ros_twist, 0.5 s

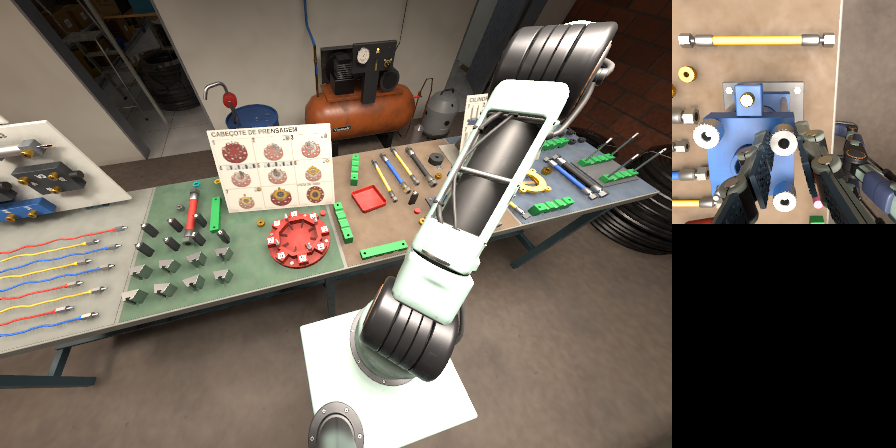R 382 -501 222, -1 0 -100, -97 -25 1, 23. Base. Camera -10 116 702, 56 -15 -82, -26 -97 0

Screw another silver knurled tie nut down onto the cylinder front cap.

twist: {linear: {x: -0.001, y: 0.001, z: -0.023}, angular: {x: 0.00, y: 0.00, z: 0.00}}
gripper: {position: 0.013}
cmd_vel: {linear: {x: 0.000, y: 0.000}, angular: {z: 0.000}}
